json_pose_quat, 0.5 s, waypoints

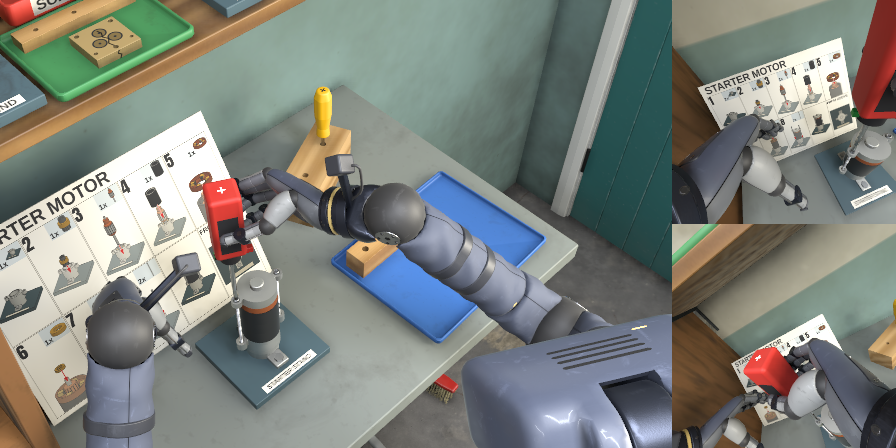R 608 66 328, 17 91 -39, 98 -19 -1, 36, tips 17 19 125, 22 70 125, 5 70 125, -12 70 121, -27 66 109. L 595 182 208, 9 -38 -92, -97 -24 0, 96, tips 15 12 123, 21 -106 124, 4 -106 125, -13 -107 122, -28 -104 102. Base. Camera -82 304 1145, 57 -33 -75, -49 -87 1
{"right": {"position": [0.608, 0.066, 0.328], "rotation": [0.356, -0.643, -0.528, -0.425], "gripper": 0.036, "thumb": [0.017, 0.019, 0.125], "index": [0.022, 0.070, 0.125], "middle": [0.005, 0.070, 0.125], "ring": [-0.012, 0.070, 0.121], "little": [-0.027, 0.066, 0.109]}, "left": {"position": [0.595, 0.182, 0.208], "rotation": [0.123, 0.771, -0.605, 0.158], "gripper": 0.096, "thumb": [0.015, 0.012, 0.123], "index": [0.021, -0.106, 0.124], "middle": [0.004, -0.106, 0.125], "ring": [-0.013, -0.107, 0.122], "little": [-0.028, -0.104, 0.102]}, "base": [0.000, 0.000, 0.000]}

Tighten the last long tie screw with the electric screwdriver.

{"right": {"position": [0.608, 0.067, 0.322], "rotation": [0.356, -0.646, -0.527, -0.421], "gripper": 0.022, "thumb": [0.017, 0.052, 0.115], "index": [0.021, 0.055, 0.121], "middle": [0.005, 0.058, 0.120], "ring": [-0.012, 0.067, 0.121], "little": [-0.026, 0.064, 0.109]}}
